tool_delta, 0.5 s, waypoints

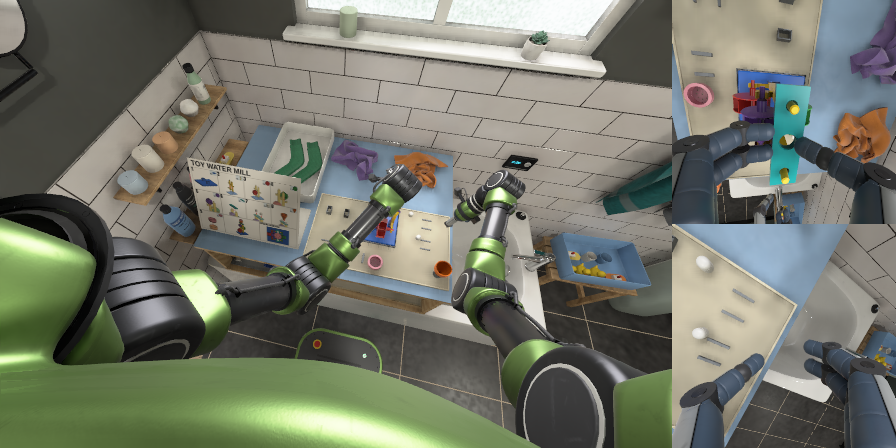R 449 804 451, 17 96 21, 90 -24 37, 43, tips 0 -30 145, 12 29 146, -12 29 147. L 184 709 491, 2 99 17, 22 -17 96, 19, tips 0 19 128, 12 -17 130, -12 -17 130. Base. Camera 929, 0 88 48, 100 0 0

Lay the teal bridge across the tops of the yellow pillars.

R519397529515492481501t500500500i500501500m500500500 L500501494500500500524t500515502i500486501m500486501 B500500500
